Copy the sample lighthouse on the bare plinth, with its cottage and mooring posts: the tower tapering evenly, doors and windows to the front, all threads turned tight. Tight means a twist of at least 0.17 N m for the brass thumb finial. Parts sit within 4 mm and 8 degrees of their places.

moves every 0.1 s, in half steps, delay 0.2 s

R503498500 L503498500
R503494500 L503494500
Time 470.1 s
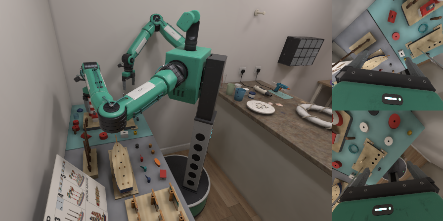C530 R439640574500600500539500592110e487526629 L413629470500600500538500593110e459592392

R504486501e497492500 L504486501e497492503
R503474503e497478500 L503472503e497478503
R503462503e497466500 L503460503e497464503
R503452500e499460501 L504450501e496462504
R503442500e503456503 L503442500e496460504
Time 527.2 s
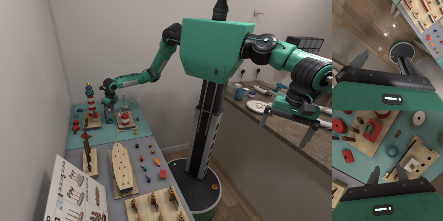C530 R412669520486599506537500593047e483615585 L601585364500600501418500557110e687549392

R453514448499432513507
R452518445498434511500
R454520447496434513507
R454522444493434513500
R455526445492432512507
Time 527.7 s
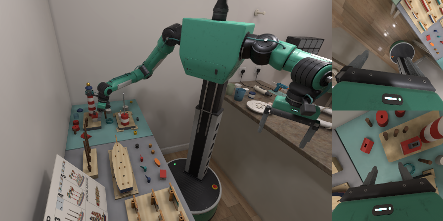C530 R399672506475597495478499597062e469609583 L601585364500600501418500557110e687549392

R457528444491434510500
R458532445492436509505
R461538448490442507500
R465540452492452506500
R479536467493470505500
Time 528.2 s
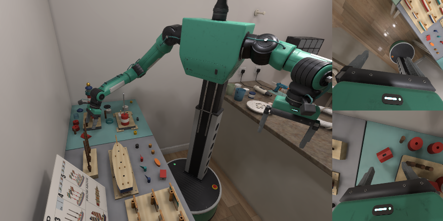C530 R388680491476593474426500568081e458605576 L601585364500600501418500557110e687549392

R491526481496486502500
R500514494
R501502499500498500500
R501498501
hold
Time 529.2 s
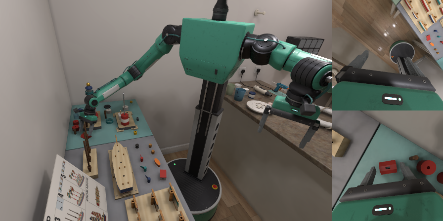C530 R382689484481592465412500548072e454606566 L601585364500600501418500557110e687549392

R500522500500502500500
R501516501
R500508503
hold
R501498501
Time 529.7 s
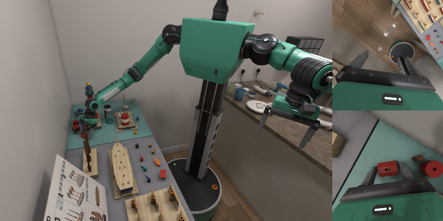C530 R382694483480591464412500548068e455608563 L601585364500600501418500557110e687549392

R501498501500500500480
R501498501
hold
hold
hold
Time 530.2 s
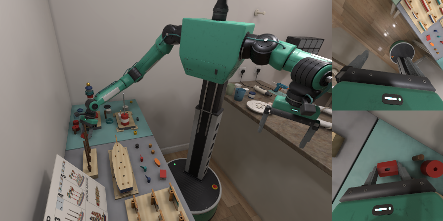C530 R382695483480591464412500548055e455609563 L601585364500600501418500557110e687549392

hold
R501486501499500499504
R503468506
R508442518500504500500
R516424536500510500500
R530418565500518500500
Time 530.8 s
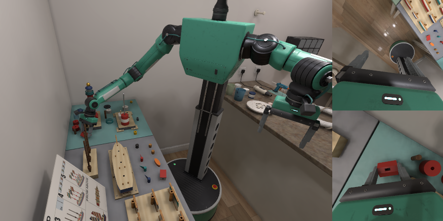C530 R382690484480591464412500548055e455608565 L601585364500600501418500557110e687549392

R542422590500526500500
R550428603500530500500
R553428608499532499500
R553430608499534499500e559452598
R554432610500534500500e574462590
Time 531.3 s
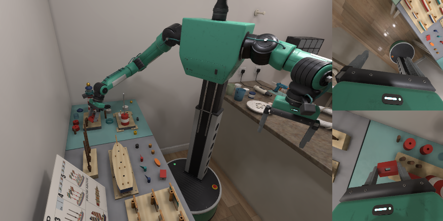C530 R391670504473591469424500565055e459596590 L601585364500600501418500557110e687548392

R561444608501536499500e591476578
R574458603501536499500
R591492587500536500500
R603526565501534501500
R599550540501528501500
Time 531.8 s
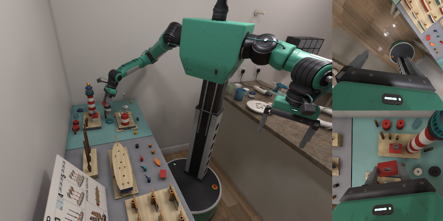C530 R408656530466591478447500585055e480587613 L601585364500600501418500557110e687549392

R582554521500520500500
R551548509500512500500
R524534506501506499500
R507518504
hold
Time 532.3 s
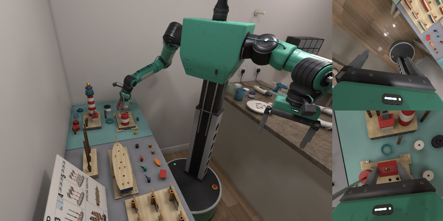C530 R428668538461591486465500594055e506595615 L601585364500600501418500557110e687549392

R503502503
R503500503
hold
hold
R501506501499500499500
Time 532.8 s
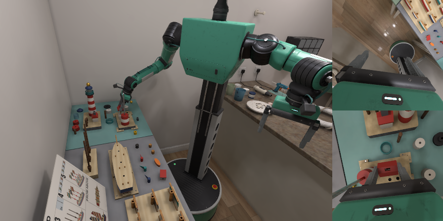C530 R428669538462591486465499594055e507596614 L601585364500600501418500557110e687549392

R503514503497498497500
R503516503
R500514503
R501516501
R501520501
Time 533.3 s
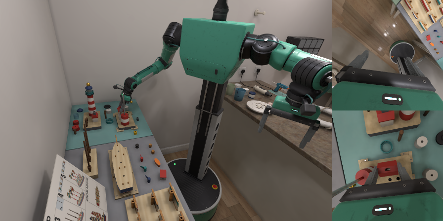C530 R428672538463592485464501593055e507596614 L601585364500600501418500557110e687549392

R501528501
R500534503
R500530503
R500520503
hold
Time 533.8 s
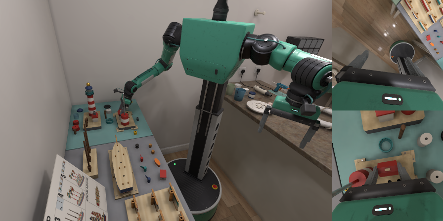C530 R428678538463592485464501593055e508599612 L601585364500600501418500557110e687549392

R501502501
hold
hold
R500500500501500499512
hold
hold
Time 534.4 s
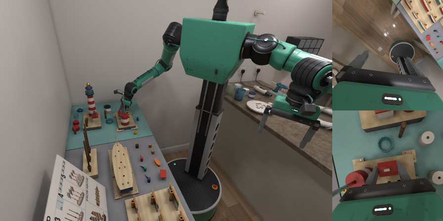C530 R428681538463592485464501593055e508600611 L601585364500600501418500557110e687549392

hold
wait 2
R502488504
R504476504
R510454504e497474521
R521444506500496497490e497464530
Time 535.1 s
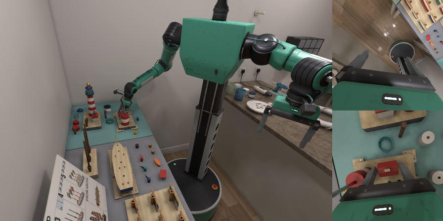C530 R428680538464592486464500593067e508600611 L601585364500600501418500557110e687549392

R557470509502484491500e504456534
R592512512507474487490
R611538512509468484500
R608546513511468483494
R591550510509472484500
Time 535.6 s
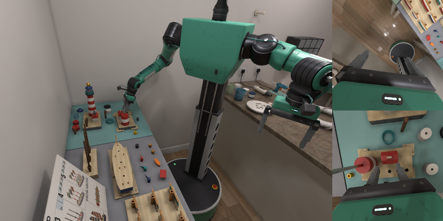C530 R440673540470594485455500589047e509591618 L601585364500600501418500557110e687549392

R567550507507480490500
R537542504504488493500
R514530502
R501514501
R501504501500500500500
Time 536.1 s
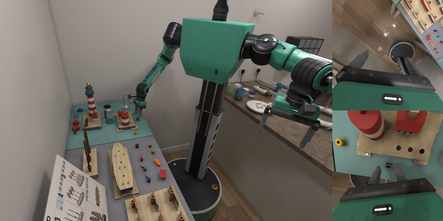C530 R460685542483598487437500578041e510588620 L601585364500600501418500557110e687549392

hold
hold
R502494504500506500500
R503490506500512500500
R505482510500524500500
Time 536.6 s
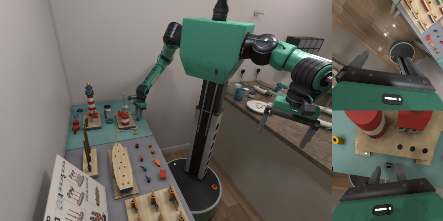C530 R460687542484598487437500577041e510589620 L601585364500600501418500557110e687549392

R506478511500534500500
R508480512500540500500
R506488511500538500500
R503502508500528500500
R499512504500514500500
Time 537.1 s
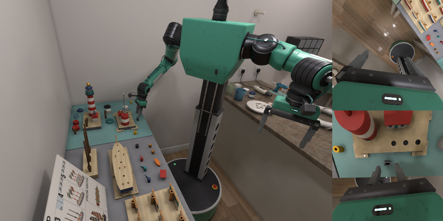C530 R462683544482598491456500590041e520591618 L601585364500600501418500557110e687549392

R497512503500506500500
hold
hold
hold
R498504496499500501494
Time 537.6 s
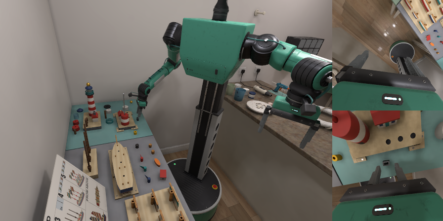C530 R462685544481598494469500595041e525595615 L601585364500600501418500557110e687549392

R495512493499500501488
R494522489500502500500
R493530490500502500500
R495536493
R499534499500500500497
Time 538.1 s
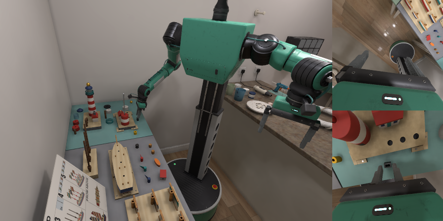C530 R461688542480598494470500595029e525597613 L601585364500600501418500557110e687549392

R500528500
R500520503
R500512503
hold
hold
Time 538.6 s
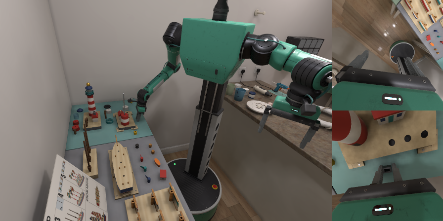C530 R460695542480598494470500595026e525601610 L601585364500600501418500557110e687549392

R500502500500500500482
hold
hold
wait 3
R499502501499500501510
R499502501499500501509
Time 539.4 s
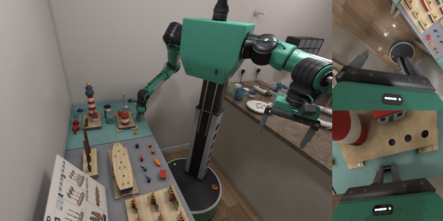C530 R460695542480598494470500595022e525602610 L601585364500600501418500557110e687549392

hold
R500502503
R500498503
R500490503
R501480501500500500508
R503468503
